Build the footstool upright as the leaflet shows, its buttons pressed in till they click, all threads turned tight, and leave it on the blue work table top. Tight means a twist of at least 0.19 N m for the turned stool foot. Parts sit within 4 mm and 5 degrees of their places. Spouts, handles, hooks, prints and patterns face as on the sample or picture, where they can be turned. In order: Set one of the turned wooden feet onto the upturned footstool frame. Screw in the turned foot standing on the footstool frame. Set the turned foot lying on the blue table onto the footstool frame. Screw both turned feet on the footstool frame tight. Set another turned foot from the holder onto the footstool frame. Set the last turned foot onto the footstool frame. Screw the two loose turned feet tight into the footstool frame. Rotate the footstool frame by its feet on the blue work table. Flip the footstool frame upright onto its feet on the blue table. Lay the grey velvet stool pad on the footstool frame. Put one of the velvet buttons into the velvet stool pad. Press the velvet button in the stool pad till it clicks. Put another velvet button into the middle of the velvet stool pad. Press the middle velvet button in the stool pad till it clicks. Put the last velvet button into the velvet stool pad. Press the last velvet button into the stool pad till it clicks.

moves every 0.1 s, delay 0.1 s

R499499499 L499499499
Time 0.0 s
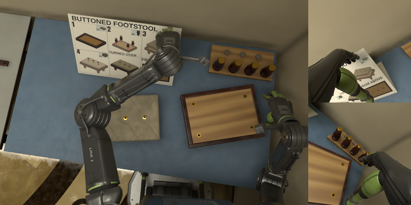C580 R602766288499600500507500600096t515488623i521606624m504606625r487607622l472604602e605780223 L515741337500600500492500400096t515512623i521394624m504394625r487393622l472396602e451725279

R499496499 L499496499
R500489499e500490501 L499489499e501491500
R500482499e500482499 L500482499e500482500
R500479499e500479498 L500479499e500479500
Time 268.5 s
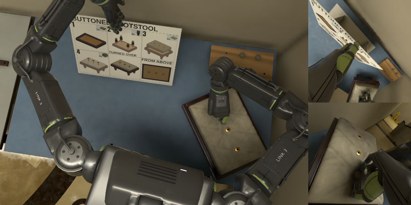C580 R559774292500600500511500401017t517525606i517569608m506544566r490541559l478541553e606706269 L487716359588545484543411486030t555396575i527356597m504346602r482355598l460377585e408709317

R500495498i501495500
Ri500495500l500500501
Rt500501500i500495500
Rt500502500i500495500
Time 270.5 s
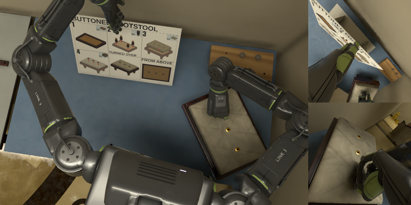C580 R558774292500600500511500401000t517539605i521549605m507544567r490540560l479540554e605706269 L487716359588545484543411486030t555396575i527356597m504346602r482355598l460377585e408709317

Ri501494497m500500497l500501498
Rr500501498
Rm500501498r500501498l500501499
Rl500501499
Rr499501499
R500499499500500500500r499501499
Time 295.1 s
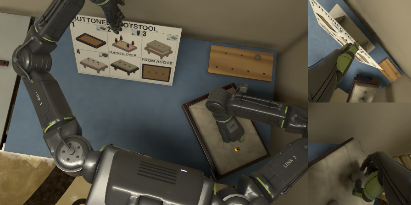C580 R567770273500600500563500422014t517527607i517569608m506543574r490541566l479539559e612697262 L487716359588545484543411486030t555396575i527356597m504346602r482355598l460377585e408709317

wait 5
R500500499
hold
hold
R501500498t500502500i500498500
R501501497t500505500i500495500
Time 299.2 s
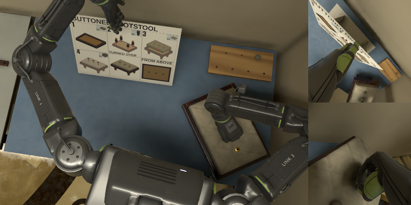C580 R567774273501600500563499422000t517539605i520549606m506545563r490543556l478542551e611700263 L487716359588545484543411486030t555396575i527356597m504346602r482355598l460377585e408709317

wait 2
Rt502508496
Rt501502500i500500499m500500502r500499502l500499501
Rt500490501i498514501m500499504r500498506l501498503
Rt499484501i497520501m500499509l501499505
R500500499t499483502i497521501m500499505l501499504
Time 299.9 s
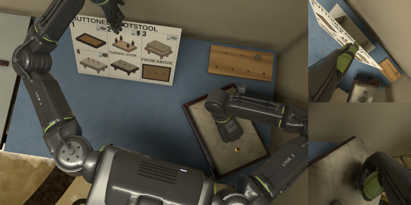C580 R567774273501600500563500422000t517535605i519556607m506544565r490541559l478540553e611700263 L487716359588545484543411486030t555396575i527356597m504346602r482355598l460377585e408709317

Rt499487502m500500503r500500502
Rt500495500m500500504r500500502l500500502
Rt500499499i500501500l500500502
R500498499m500500504r500500502
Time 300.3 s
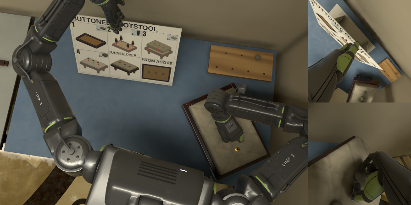C580 R567775273501600500563500422023t516520607i517573607m506544572r490541563l478540557e611700263 L487716359588545484543411486030t555396575i527356597m504346602r482355598l460377585e408709317

R500490498500500501500r500500502l500500502
R500480498500501501500r500500502
R501475502501506499500e501481497
R503476507502511498500l501499501e499474498
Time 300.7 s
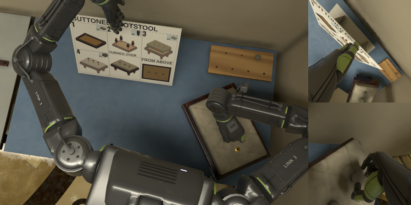C580 R567769273500600500562500421022t516521606i517573607m506544574r490541565l478540559e612698262 L487716359588545484543411486030t555396575i527356597m504346602r482355598l460377585e408709317

R504484511503515497500e500481498
R505494513504518496500e500493499
R505500513504518496500
R505500513504518497500
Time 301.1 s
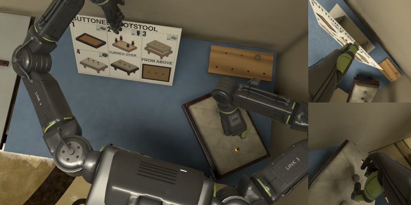C580 R569764278506600504542502409022t516521606i517573607m506544574r490540566l479539560e612690261 L487716359588545484543411486030t555396575i527356597m504346602r482355598l460377585e408709317

R505500512504518497500
R505500512504518496500
R505500512504518496500
R505500513504518496500e499498501
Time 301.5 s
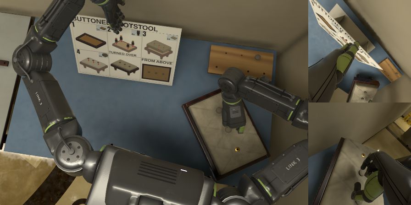C580 R571764284512599507516505401022t516521606i517573607m506544574r490540566l479539560e612691261 L487716359588545484543411486030t555396575i527356597m504346602r482355598l460377585e408709317

R505500513504518497500
R505500513504518497500
R505500513504518496500
R505500513505517496500
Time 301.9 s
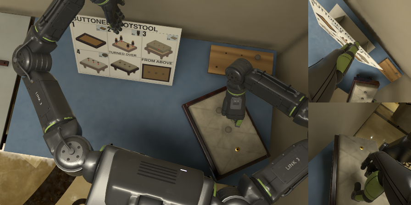C580 R574764290519598508489510401022t516521606i517573607m506544574r490540566l479539560e612691261 L487716359588545484543411486030t555396575i527356597m504346602r482355598l460377585e408709317

R505500513505517496500
R505500513504518497500
R505500513504518497500e499499501
R505500513504518496500e499502502
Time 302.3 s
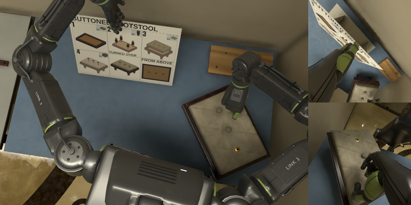C580 R576765297526596508464517408022t516521606i517573607m506544574r490540566l479539560e612692261 L487716359588545484543411486030t555396575i527356597m504346602r482355598l460377585e408709317

R505500514504518496500
R505500513504518496500
R505501513504518496500
R505500513505517497500
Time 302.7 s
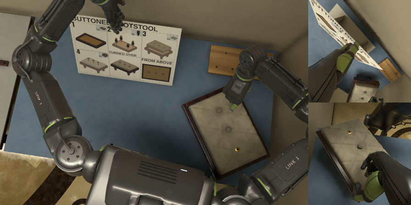C580 R578765303533594505442524422022t516521606i517573607m506544574r490540566l479539560e611692262 L487716359588545484543411486030t555396575i527356597m504346602r482355598l460377585e408709317

R505500514505517497500
R505500514504518496500
R505500514504518496500
R505500514504518496500e497498503
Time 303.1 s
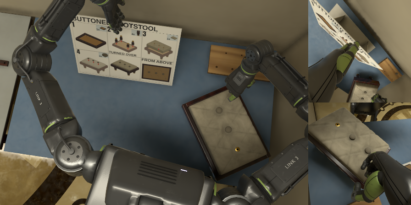C580 R581765309539592501425532442022t516521606i517573607m506544574r490540566l479539560e611693262 L487716359588545484543411486030t555396575i527356597m504346602r482355598l460377585e408709317

R505500513504518496500e497498503
R505500513504517496500e497499503
R506500514505518496500e497500504
R506500514505518497500e497499504
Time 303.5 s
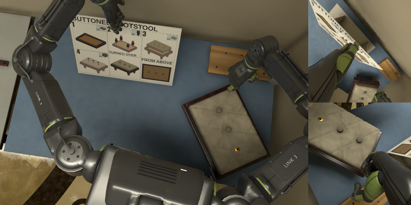C580 R583765315543590495415539465022t516521606i517573607m506544574r490540566l479539560e610693264 L487716359588545484543411486030t555396575i527356597m504346602r482355598l460377585e408709317

R505500514504518497500
R505500514504517496500
R505500514504517496500
R506500513504518496500
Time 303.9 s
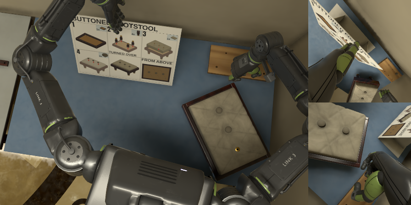C580 R585766322545588488411544491022t516521606i517573607m506544574r490540566l479539560e609692265 L487716359588545484543411486030t555396575i527356597m504346602r482355598l460377585e408709317

R506500513504518496500
R506500513505518497500
R506502512505518497500
R507503511505518498500e498501503
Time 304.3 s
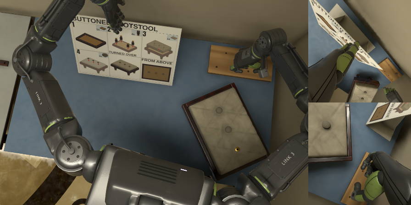C580 R588766328545587481414548518022t516521606i517573607m506544574r490540566l479539560e608692266 L487716359588545484543411486030t555396575i527356597m504346602r482355598l460377585e408709317

R507505510505518498500e498499502
R507506508506517499500
R508508507506518499500
R509509506506518500500
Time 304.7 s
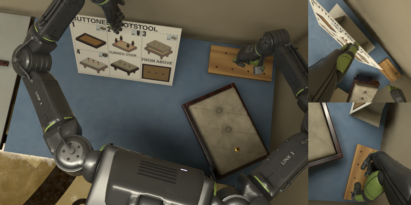C580 R590769332541588476423547544022t516521606i517573607m506544574r490540566l479539560e608692266 L487716359588545484543411486030t555396575i527356597m504346602r482355598l460377585e408709317

R508509506506518500500
R508508506506517500500
R508508507505517500500
R508509507505518500500e499501501
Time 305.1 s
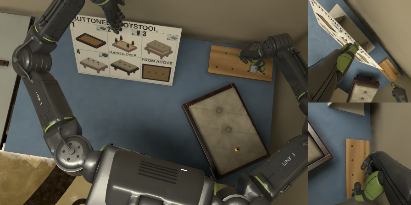C580 R594773335533590473438542566022t516521606i517573607m506544574r490540566l479539560e610694264 L487716359588545484543411486030t555396575i527356597m504346602r482355598l460377585e408709317

R508509506506518499500
R507507506506518499500
R507508506506518500500
R508509506506518500500
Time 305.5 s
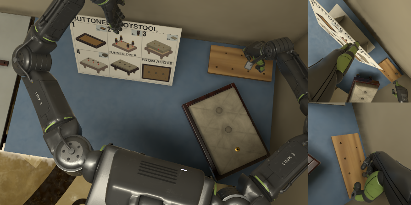C580 R597777339526592472458537583022t516521606i517573607m506544574r490540566l479539560e610694264 L487716359588545484543411486030t555396575i527356597m504346602r482355598l460377585e408709317

R508508506506518499500
R508508506506518499500
R508508507506517500500e499506501
R508508507506518500500e500513502
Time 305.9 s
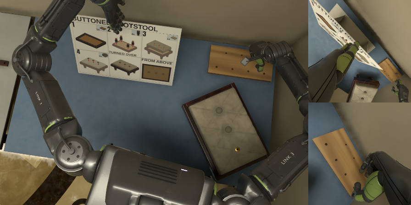C580 R600781342518595474482529594022t516521606i517573607m506544574r490540566l479539560e610695264 L487716359588545484543411486030t555396575i527356597m504346602r482355598l460377585e408709317

R508508506506518499500
R508508506506518499500
R507508506506518500500
R507508506505518500500e497513503 Le502501501
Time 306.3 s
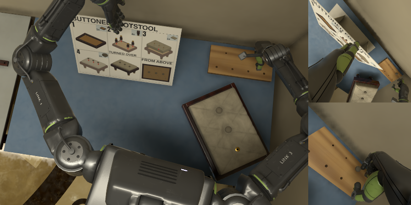C580 R603785346512597478508521597022t516521606i517573607m506544574r490540566l479539560e610699264 L488716359588545484543411486030t555396575i527356597m504346602r482355598l460377585e408709317

R507508506505518499500
R508508506506518499500
R508508506506518500500
R508508506506518500500
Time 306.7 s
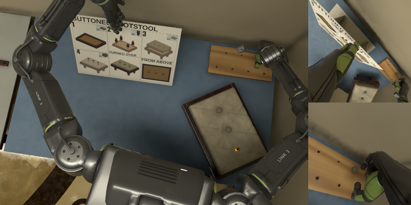C580 R606789349506598483534514593022t516521606i517573607m506544574r490540566l479539560e609703266 L487716359588545484543411486030t555396575i527356597m504346602r482355598l460377585e408709317

R507508506506518499500
R507508506506518499500
R508508505506518500500
R507508506506518500500
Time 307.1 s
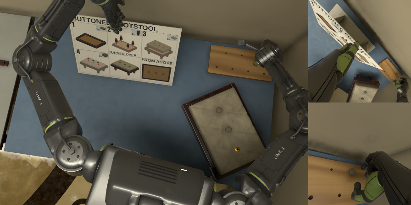C580 R609793352502599490557507582022t516521606i517573607m506544574r490540566l479539560e606707268 L487716359588545484543411486030t555396575i527356597m504346602r482355598l460377585e408709317

R507507506505518499500
R506507505505516499500
R504504502503510500500
Re495501504
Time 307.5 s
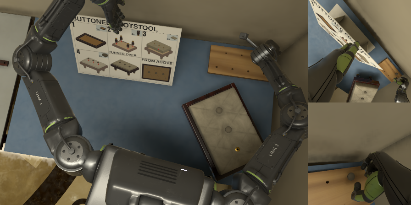C580 R612797355501600497575502566022t516521606i517573607m506544574r490540566l479539560e602711272 L487716359588545484543411486030t555396575i527356597m504346602r482355598l460377585e408709317

hold
R500498499501500499500
hold
hold
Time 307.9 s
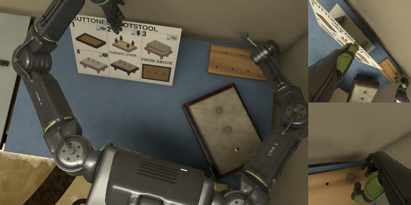C580 R612797355501600497576501565022t516521606i517573607m506544574r490540566l479539560e601711272 L487716359588545484543411486030t555396575i527356597m504346602r482355598l460377585e408709317

hold
hold
R502501500501503500500
R503502501502506500500
R501502500501505500500
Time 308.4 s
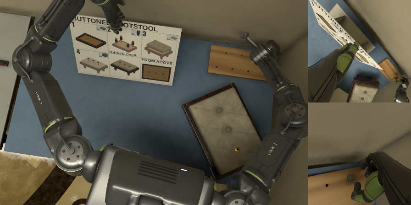C580 R613798356501600498578500562022t516521606i517573607m506544574r490540566l479539560e601712273 L487716359588545484543411486030t555396575i527356597m504346602r482355598l460377585e408709317

hold
R500499498
hold
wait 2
R500509499501500501500
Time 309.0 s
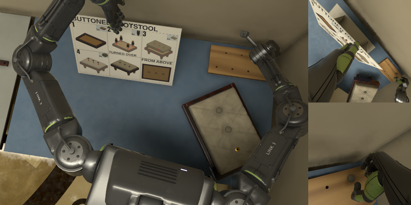C580 R613798356501600499580500560022t516521606i517573607m506544574r490540566l479539560e600713273 L487716359588545484543411486030t555396575i527356597m504346602r482355598l460377585e408709317

R500518500
R500520499501500500500
R500515499
R500513498501500500500
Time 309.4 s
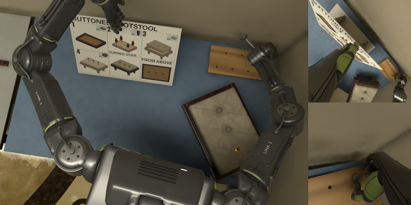C580 R613805356500600500580500560022t516521606i517573607m506544574r490540566l479539560e598717274 L487716359588545484543411486030t555396575i527356597m504346602r482355598l460377585e408709317

R500510499
R500505499
R499501499
hold
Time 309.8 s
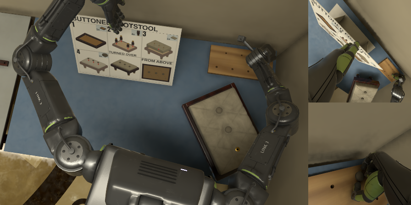C580 R613809356500600500580500560022t516521606i517573607m506544574r490540566l479539560e596721274 L487716359588545484543411486030t555396575i527356597m504346602r482355598l460377585e408709317

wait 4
R501498498
hold
R500498499
hold
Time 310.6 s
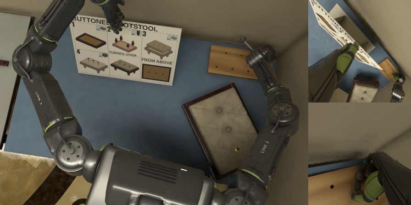C580 R613809356500600500580500560022t516521606i517573607m506544574r490540566l479539560e596721274 L487716359588545484543411486030t555396575i527356597m504346602r482355598l460377585e408709317

hold
R500499498
R500500498
hold
R500500499
R500500499t501505500i501495500
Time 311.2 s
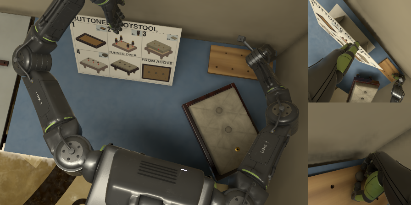C580 R613809356500600500580500560022t516521606i517573607m506544574r490540566l479539560e596721274 L487716359588545484543411486030t555396575i527356597m504346602r482355598l460377585e408709317

R499500498
hold
Ri500495500
Rt500501500i500495500
